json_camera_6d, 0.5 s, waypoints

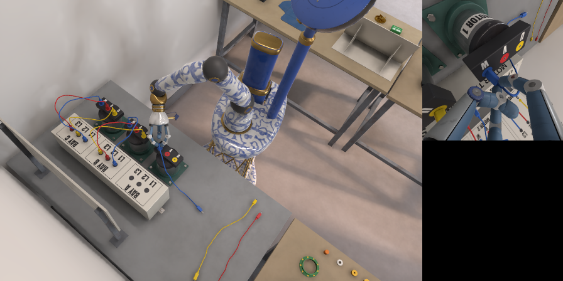R -236 14 1471, -2 97 23, 10 23 -97, 26, tips 0 28 102, 10 15 144, -9 14 142. Base. Camera 1488, 8 -48 -87
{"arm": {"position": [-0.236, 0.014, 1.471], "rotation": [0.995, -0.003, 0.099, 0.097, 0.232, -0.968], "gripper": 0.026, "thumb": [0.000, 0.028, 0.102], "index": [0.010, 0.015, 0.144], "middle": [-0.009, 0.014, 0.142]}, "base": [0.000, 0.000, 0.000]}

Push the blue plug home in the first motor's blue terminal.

{"arm": {"position": [-0.234, 0.018, 1.461], "rotation": [0.996, -0.004, 0.094, 0.092, 0.253, -0.963], "gripper": 0.011, "thumb": [0.000, 0.028, 0.101], "index": [-0.006, 0.000, 0.133], "middle": [0.006, 0.001, 0.133]}, "base": [0.000, 0.000, 0.000]}
